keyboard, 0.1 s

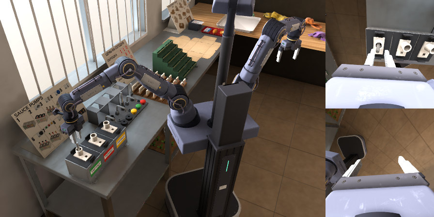R 773 854 1594, 0 100 0, 95 0 30, 110. L -426 998 1026, 0 100 0, 46 0 89, 28. Base. Camera 1232, 0 62 79, 100 0 0

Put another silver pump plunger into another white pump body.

L> d5 r11 w18
